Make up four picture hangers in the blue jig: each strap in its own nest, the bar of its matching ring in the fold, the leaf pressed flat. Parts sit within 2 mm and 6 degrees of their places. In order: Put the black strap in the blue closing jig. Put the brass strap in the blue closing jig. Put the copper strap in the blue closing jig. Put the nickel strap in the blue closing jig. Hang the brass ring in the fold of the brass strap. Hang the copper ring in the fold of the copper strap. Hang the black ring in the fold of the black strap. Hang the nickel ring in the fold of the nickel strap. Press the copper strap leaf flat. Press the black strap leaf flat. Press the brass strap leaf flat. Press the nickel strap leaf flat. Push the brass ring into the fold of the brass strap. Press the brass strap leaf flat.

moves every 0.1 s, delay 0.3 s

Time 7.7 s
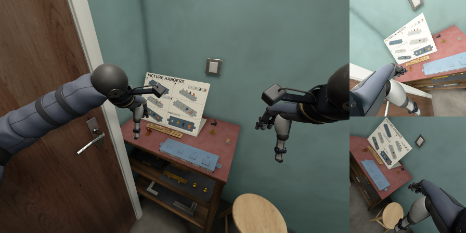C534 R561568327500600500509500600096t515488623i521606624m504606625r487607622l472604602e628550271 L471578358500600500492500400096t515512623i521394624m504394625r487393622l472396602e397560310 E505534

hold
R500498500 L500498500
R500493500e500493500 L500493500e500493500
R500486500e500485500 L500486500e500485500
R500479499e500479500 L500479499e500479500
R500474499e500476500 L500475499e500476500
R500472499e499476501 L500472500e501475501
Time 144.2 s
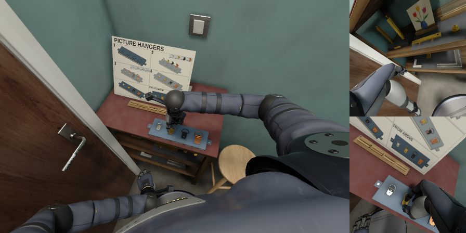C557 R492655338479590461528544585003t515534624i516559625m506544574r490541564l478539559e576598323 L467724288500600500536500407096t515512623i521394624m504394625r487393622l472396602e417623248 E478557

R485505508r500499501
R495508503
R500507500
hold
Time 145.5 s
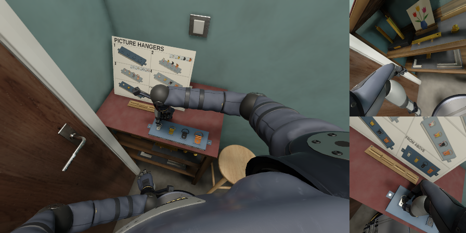C557 R481656344479589461528544585000t515539625i516556626m506544574r490540566l479539559e563600326 L467725288500600500536500407096t515512623i521394624m504394625r487393622l472396602e417623248 E479557

Rt500506498i501495498
Rm500500497r500500497
Rt500504499m500500497r500501498l500501498
Rm500500497
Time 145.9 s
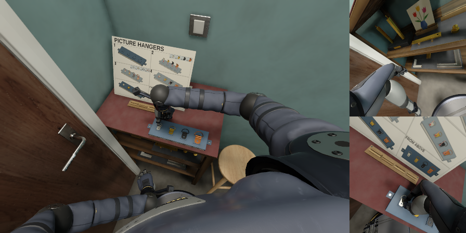C557 R481656344479589461528544585000t515542624i517553626m506544573r490540565l479539558e564600326 L467725288500600500536500407096t515512623i521394624m504394625r487393622l472396602e417623248 E479557

R500502499501500501500i501495499r499501499
R499504497t501504498
R499506496
R499505497i500497499
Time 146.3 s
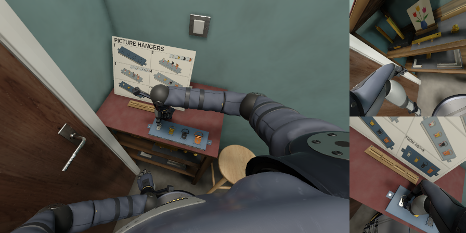C557 R481656344479590461528544585000t515542625i517553626m506544569r490541561l479540555e564600326 L467725288500600500536500407096t515512623i521394624m504394625r487393622l472396602e417623248 E478557

R499506496t501506498i501494498
R499507495t501508498m500500501l500500501
R499506494r500500501
hold
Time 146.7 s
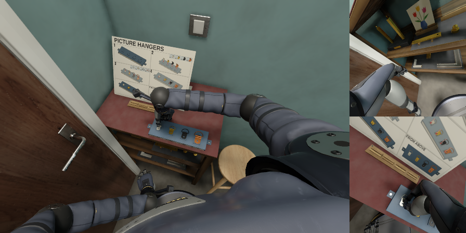C557 R480658343478590462528543586000t515542624i517552626m506544568r490541561l479540555e564601325 L467725288500600500536500407096t515512623i521394624m504394625r487393622l472396602e417623248 E479557

hold
Ri500493497
hold
hold
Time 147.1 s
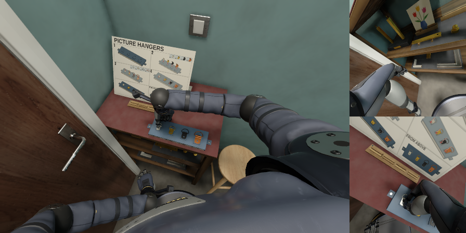C557 R480658343478590462528543586000t514542624i517552626m506544569r490541562l478540556e563601325 L467725288500600500536500407096t515512623i521394624m504394625r487393622l472396602e417623248 E478557

hold
R499507495
R499509494
R499510493
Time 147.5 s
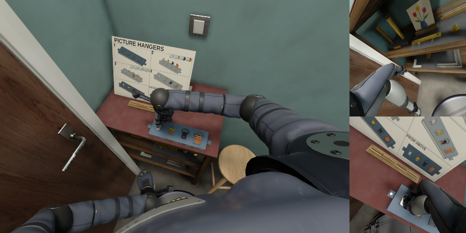C557 R480658343478590462528543586000t514542624i516553626m506544569r490541562l478540556e564601325 L467725288500600500536500407096t515512623i521394624m504394625r487393622l472396602e417623248 E479557

R499510494
Rt502509497
Rt502511496i502492497
Rt502512496i502491497r500500499
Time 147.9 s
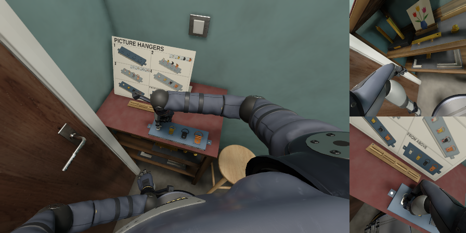C557 R480659342478590462528543586000t514542624i517552625m506544569r490541562l478540556e563602324 L467725288500600500536500407096t515512623i521394624m504394625r487393622l472396602e417623248 E479557

Rt502513496i502490496m500500499l501500499
R499505496499499500500t502514495i501489495
Rt502515495i501488495m500500498r500501499
Rt503516494i502486495r500501498l500500499
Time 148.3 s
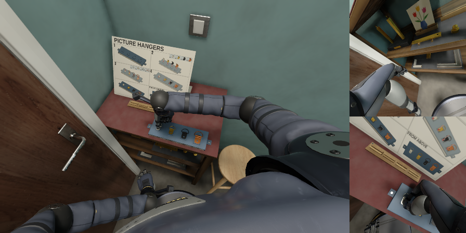C557 R480660342478590462528543586000t514542624i518551625m506544569r490541562l478540556e563602324 L467725288500600500536500407096t515512623i521394624m504394625r487393622l472396602e417623248 E479557

Rt504517493i503485494
R500506496t504518493i503484493m500500499l500500499
R500508497t503519492i502483492r500500499l500501499
R499510497t504520492i501483492m500500498e499500500
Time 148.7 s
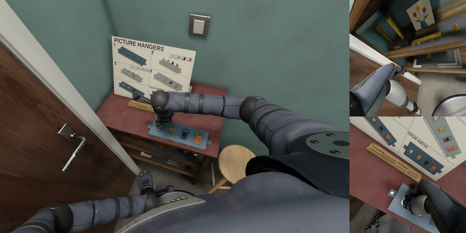C557 R480660342478590462527543586000t513542624i517551625m506544567r490542560l478540555e563602324 L467725288500600500536500407096t515512623i521394624m504394625r487393622l472396602e417623248 E479557

R500512497t504521491i501482491r500501499l501501499
R502512498t505522491i502482491m500501498r500501498
R503512499t506524490i503481491l500500499
R502512499t506525489i502481490l500500499
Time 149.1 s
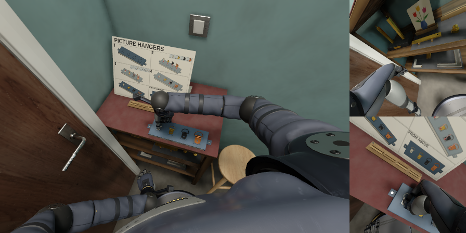C557 R479661342477590462527543586000t512542624i517549625m507544566r490542559l478541553e564602324 L467725288500600500536500407096t515512623i521394624m504394625r487393622l472396602e417623248 E478557

Rt508525489m500500499l500500499
Rt509524489i502485491r500501499
Rm500500499l500500499
Ri502486492
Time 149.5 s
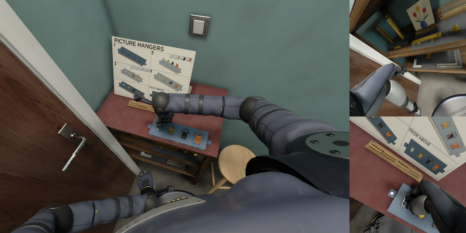C557 R480663343477589462527544586000t508545623i519542622m506545564r490542557l478541552e564602324 L467725288500600500536500407096t515512623i521394624m504394625r487393622l472396602e417623248 E478557

Rr500500499
Rm500500499
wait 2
R502507500t509522490i503488493
R502504501t508522490
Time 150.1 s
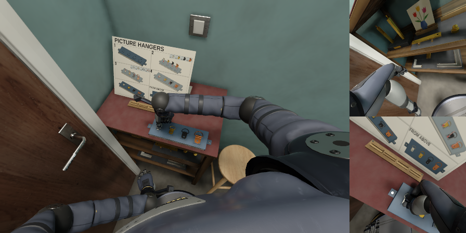C557 R480663343477589461527544586000t508546622i519540621m507545563r490543556l478541551e564602325 L467725288500600500536500407096t515512623i521394624m504394625r487393622l472396602e417623248 E479557

R502499502i504488493
R502493502t508518492i504492495m500501499r499501499l500501499
R505486502t506504498i502503500m500500502r500500501l500500501
R509480503t505486503i500520504m500498508r500498504l501498505
R516477504t503474504i499530505m500498510r500497509l501498505
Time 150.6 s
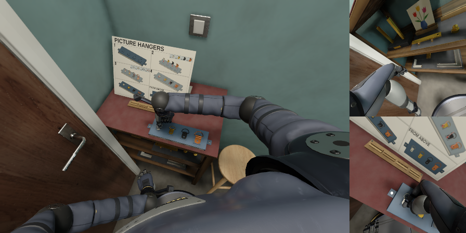C557 R480662342478589461527544586000t508551620i519538620m507545562r490543556l478541551e564602324 L467725288500600500536500407096t515512623i521394624m504394625r487393622l472396602e417623248 E479557

R521476505t502473505i499528506m500499505r500498505l501498507
R521478506t503482503i498518503m500500505
R516483505r500500502
R509490503t502498500i498501500
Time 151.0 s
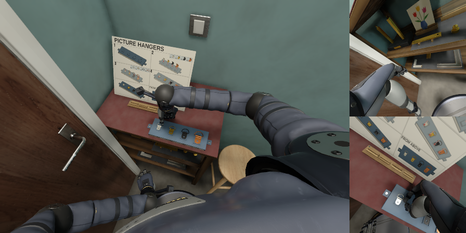C557 R485653344478590462527544586001t511535623i519560624m507543571r490541562l478540555e568599325 L467725288500600500536500407096t515512623i521394624m504394625r487393622l472396602e417623248 E479557

Ri498500500r500500502
Rr500500502
Rt501500500
hold
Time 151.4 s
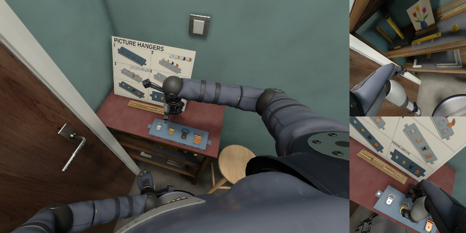C557 R491647346478590461527544586017t513524625i517570625m507543574r490540565l479539559e574595326 L467725288500600500536500407096t515512623i521394624m504394625r487393622l472396602e417623248 E478557

Rt501500500i499499500
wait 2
Rt501500500i500501500
Rt515507500i500509501m499499504r500500501
Rt540524492i501536497m498509530r500500517l500499504
Rt549544477i504556485m496551551r496527548l497508529
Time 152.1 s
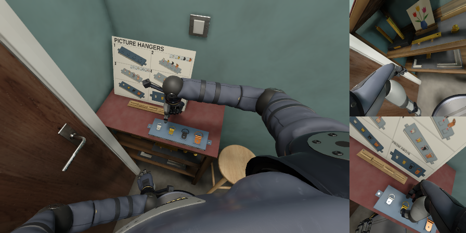C557 R491647346478590461527544586017t514524625i515569625m507543574r490540566l479539559e574595326 L467725288500600500536500407096t515512623i521394624m504394625r487393622l472396602e417623248 E478557

Rt535557462i509555475m497596531r493579545l487542544
Rt501558456i509534479m500593498r493597514l480577523
Rt489537471i507514489m502553480r497574483l484572496
Rt493513489i503506494r500522488l494536487
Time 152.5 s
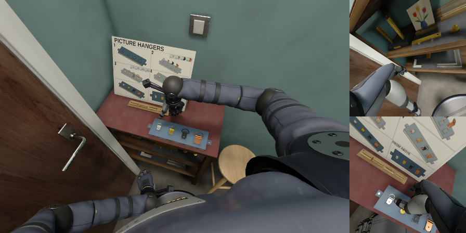C557 R491647345478590461527544586019t555546617i516605622m504555609r490542590l480538569e574595326 L467725288500600500536500407096t515512623i521394624m504394625r487393622l472396602e417623248 E479557

Rt500498502i498493507m500499500r500502497l500511492
Rt498485511i491463524m499463517r501476513l501496503
Rt487473513i491429527m500415504r504430508l506464514
Rt475462507i495426514m502409468r507409473l514429498
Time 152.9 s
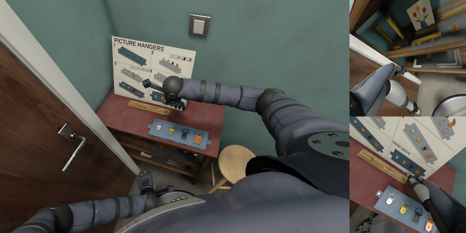C557 R491647345478590461527544586027t560601575i526639601m504647608r483639604l459617591e574595326 L467725288500600500536500407096t515512623i521394624m504394625r487393622l472396602e417623248 E479557

Rt467460494i500447500m503442450r505435452l516432467
Rt476470493i501475496r503476458l506461460
Rt487485495i500490498l505492474
Rt494494497i500496499m500499496r500499493l503500491
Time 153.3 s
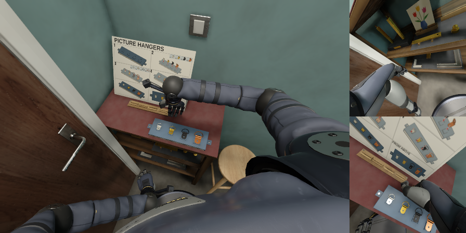C557 R491647345478590461527544586000t547575589i516574629m504562611r487564611l472577604e574595326 L467725288500600500536500407096t515512623i521394624m504394625r487393622l472396602e417623248 E479557

R500500499501499500500t497499498r500500496l501500495
R500500499505495499500t498498499i500498500
R501501498509489497500t499499499e502496502
R501501497512486497500
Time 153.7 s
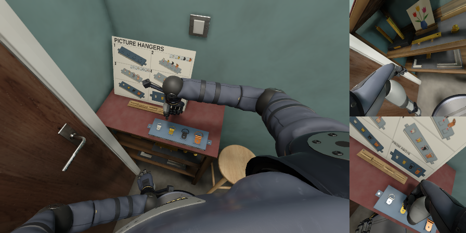C557 R491647345478590461527544586000t523546582i517549625m506544575r490540569l477539563e574595326 L467725288500600500536500407096t515512623i521394624m504394625r487393622l472396602e417623248 E479557

R501501497513486498500
R502502497513486499500i500499500
R503502497513486500500
R503502497513486501500i500501500
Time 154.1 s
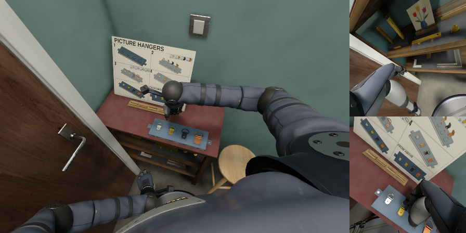C557 R492648345486594470516532593000t521544580i517547624m506543574r490540566l478539560e575594326 L467725288500600500536500407096t515512623i521394624m504394625r487393622l472396602e417623248 E478557

R504503497513486501500i500501500
R504504496513485501500
R504504496513486502500e517496494
R504504496512486504500i500502501e518495493
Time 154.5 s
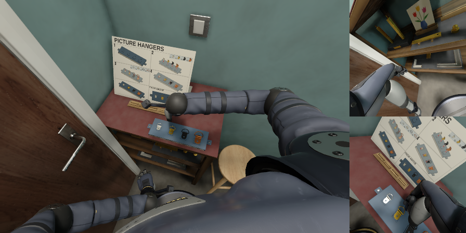C557 R493649345491599486496513599000t521544580i517547624m506543574r490540566l478539560e580594325 L467725288500600500536500407096t515512623i521394624m504394625r487393622l472396602e417623248 E479557

R504504496512486504500e520496491
R505505496512486504500
R505506497512486505500
R505506497512486506500
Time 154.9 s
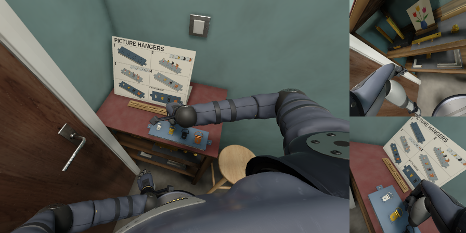C557 R494650344489599503474494596000t521544580i518546624m506543574r490540566l478539560e587592322 L467725288500600500536500407096t515512623i521394624m504394625r487393622l472396602e417623248 E478557

R505505498512486507500
R505506498511485508500
R505506498510485508500
R504506498510486508500
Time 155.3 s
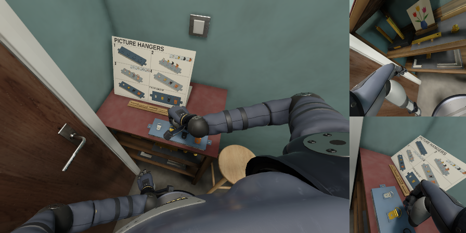C557 R496652343480596518456475586000t521544580i518548625m506543574r490540566l478539560e595591317 L467725288500600500536500407096t515512623i521394624m504394625r487393622l472396602e417623248 E479557

R503506499510487509500
R503508499508488508500e508503488
R503509499506490506500
R501506500
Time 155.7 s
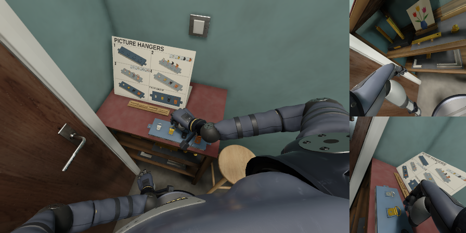C557 R497655342465590527442456569000t521544580i518548625m506543574r490540566l478539560e603590310 L467725288500600500536500407096t515512623i521394624m504394625r487393622l472396602e417623248 E479557

hold
hold
hold
hold
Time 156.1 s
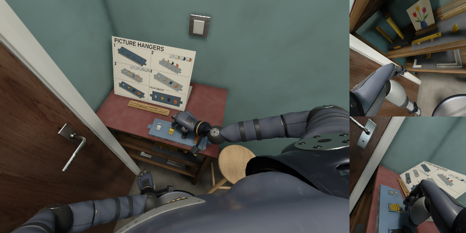C557 R498658342453584529438446556000t521544580i518548625m506543574r490540566l478539560e605592306 L467725288500600500536500407096t515512623i521394624m504394625r487393622l472396602e417623248 E479557

R500505500
R500510500501499500500
R500511501
R500509501
R500507500
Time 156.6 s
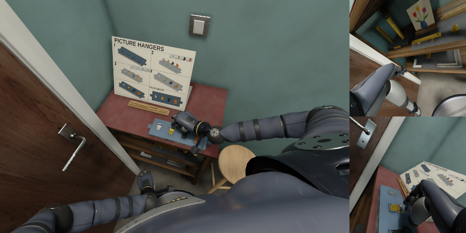C557 R498659342453583529438445556000t521544580i518548625m506543574r490540566l478539560e605592306 L467725288500600500536500407096t515512623i521394624m504394625r487393622l472396602e417623248 E479557

R500505500
R501502502
R501501502
R501501502i499500500
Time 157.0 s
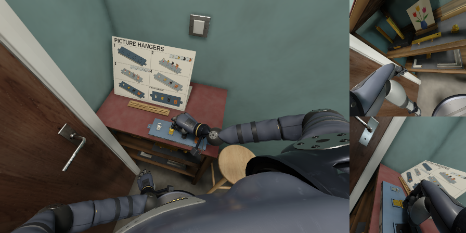C557 R498663342453583529437445555000t521544580i518548625m506543574r490540566l478539560e604595305 L467725288500600500536500407096t515512623i521394624m504394625r487393622l472396602e417623248 E479557

R500500501
R500497500
R499493497i500499500
R497492490500500501500
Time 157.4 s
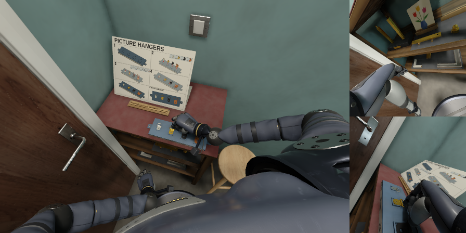C557 R498663343453583529438445555000t521544580i517548625m506543574r490540566l478539560e604595305 L467725288500600500536500407096t515512623i521394624m504394625r487393622l472396602e417623248 E479557

R495495483
R494500483
R495504486
R498507491
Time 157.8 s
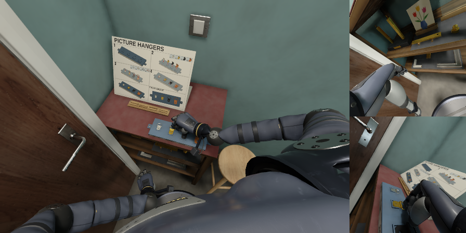C557 R498661341453583529438445556000t521544580i517548624m506543574r490540566l478539560e604594305 L467725288500600500536500407096t515512623i521394624m504394625r487393622l472396602e417623247 E479557

R501508496
R502508498
R503509498e498501501
R503512498
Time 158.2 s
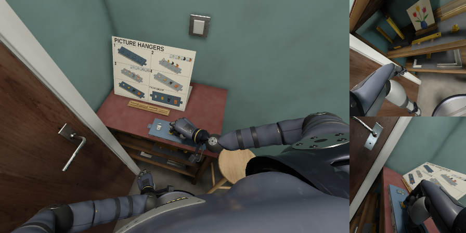C557 R496662335452583529438445556000t521544580i517548624m506543574r490540566l478539560e604596303 L467725288500600500536500407096t515512623i521394624m504394625r487393622l472396602e417623248 E479557

R503513500i500497499
R502513500
R501511501i501496499
R499503503
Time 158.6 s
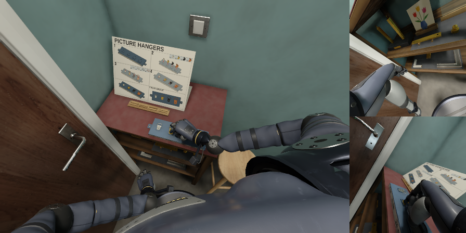C557 R496664335451582530439443555000t521544580i516552626m506543574r490540566l478539560e603597304 L467725288500600500536500407096t515512623i521394624m504394625r487393622l472396602e417624248 E478557

R497494505i501493498
R496487506i501492498
R498483505i501492497
R500488501i500499500
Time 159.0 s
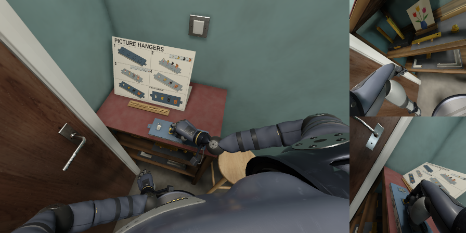C557 R497664335451582530438444555000t521544580i517554626m506543574r490540566l478539560e604597304 L467725288500600500536500407096t515512623i521394624m504394625r487393622l472396602e417624248 E478557

Ri500501500
hold
R499500501i500502501
Ri500502501
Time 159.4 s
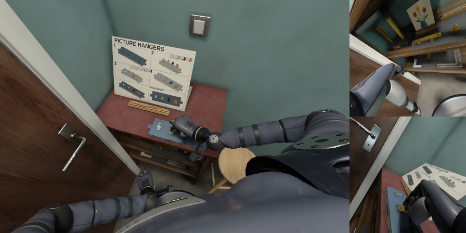C557 R496658336452583529438445556000t521544580i518544623m506543574r490540566l478539560e605594305 L467725288500600500536500407096t515512623i521394624m504394625r487393622l472396602e417623248 E479557

hold
Ri499502501
hold
R501498500
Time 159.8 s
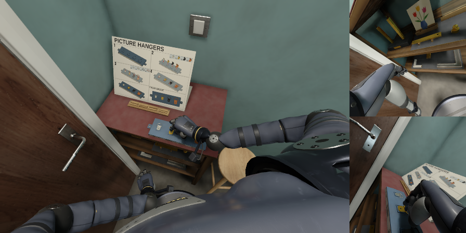C557 R496658336452583529438445556000t521544580i518546624m506543574r490540566l478539560e605594304 L467725288500600500536500407096t515512623i521394624m504394625r487393622l472396602e417623247 E479557

R502488500
R505475499
R511463496
R518455494
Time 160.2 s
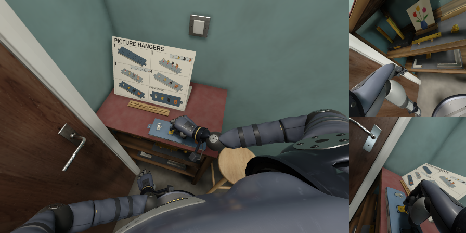C557 R496658336452583529438445556000t521544580i517547624m506543574r490540566l478539560e605594305 L467725288500600500536500407096t515512623i521394624m504394625r487393622l472396602e417623248 E478557

R523455493e525458496
R524459493
R520469494
R515478495
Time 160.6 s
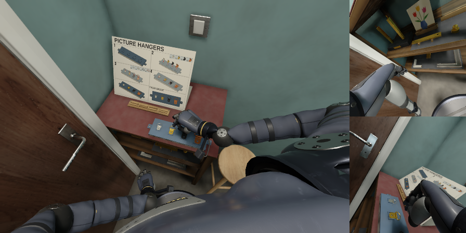C557 R501643334452583529438445556000t521544580i517547624m506543574r490540566l478539560e612583304 L467725288500600500536500407096t515512623i521394624m504394625r487393622l472396602e418623248 E479557

R508489497
hold
hold
hold
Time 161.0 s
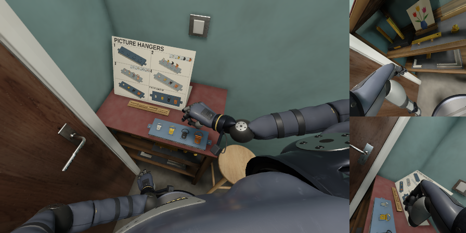C557 R509629332452583529438445556000t521544580i517547624m506543574r490540566l478539560e620568300 L467725288500600500536500407096t515512623i521394624m504394625r487393622l472396602e417623248 E478557

R500500500
hold
Rt500500508i499510503m500500505r500500501
Rt498492529i499524505m499503521r500498513l501498505
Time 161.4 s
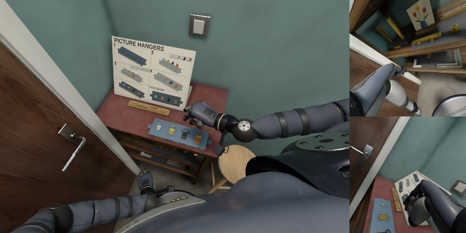C557 R510628331452583529438445556000t521544580i517547624m506543574r490540566l478539560e621567300 L467725288500600500536500407096t515512623i521394624m504394625r487393622l472396602e417623248 E479557

Rt496468542i499544502m498524542r499512541l500501527
Rt495451533i503547497m498555543r498544552l497526546
Rt496453514i502532496m499551527r498561539l493556539
Rt498474500i504518496m500533507r499548514l494562513
Rt499488498i503509498m500516500r500525500l498536496
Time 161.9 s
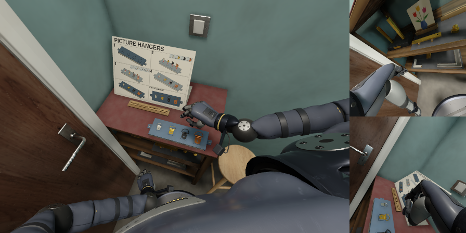C557 R510628331452583529438445556009t519535610i516571629m505548599r490538585l479536569e621567300 L467725288500600500536500407096t515512623i521394624m504394625r487393622l472396602e417623248 E479557

Rr500512498l500516493
hold
Rm500502500
hold
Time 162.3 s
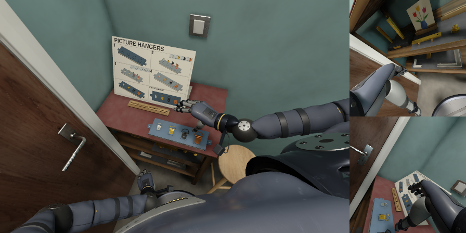C557 R510628331452583529438445556096t515489623i520603625m504601626r488600623l472598605e621567300 L467725288500600500536500407096t515512623i521394624m504394625r487393622l472396602e417623248 E479557

hold
hold
hold
hold
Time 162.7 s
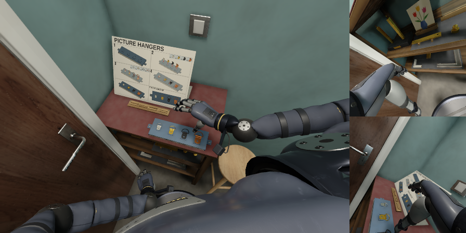C557 R510628331452583529438445556096t515487623i521606624m504606626r488607622l472604602e621567300 L467725288500600500536500407096t515512623i521394624m504394625r487393622l472396602e417623248 E479557

hold
hold
hold
hold
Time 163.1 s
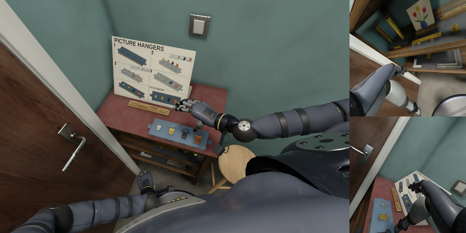C557 R510628331452583529438445556096t515487623i521606624m504606626r488607622l472604602e621567300 L467725288500600500536500407096t515512623i521394624m504394625r487393622l472396602e417623248 E479557

hold
hold
hold
hold
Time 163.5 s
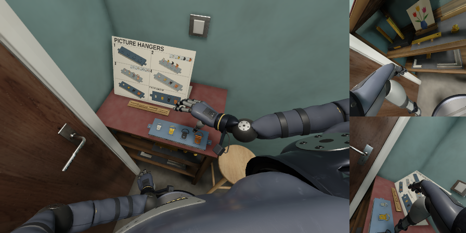C557 R510628331452583529438445556096t515487623i521606624m504606626r488607622l472604602e621567300 L467725288500600500536500407096t515512623i521394624m504394625r487393622l472396602e417623248 E479557

done
